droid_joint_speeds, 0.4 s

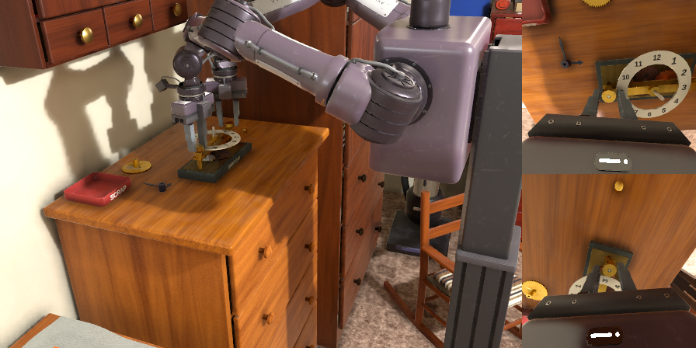R joints 121 11 -135 72 -63 40 -147, 598 -129 90, 0 0 -100, -90 -43 0, 32. L joints 114 4 -120 64 -75 34 143, 585 47 91, -1 0 -100, -9 -100 1, 32. Torso joints 763. Base. Camera -125 1020 574, 43 -79 -43, -89 -46 -4

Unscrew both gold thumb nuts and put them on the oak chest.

[-0.14, 0.08, 0.28, -0.09, -0.30, -0.18, 1.15, 0.71, 0.13, -0.03, -0.23, 0.12, 0.24, 0.15, -1.18, 0.71, 0.000, 0.000, 0.000, 0.000]
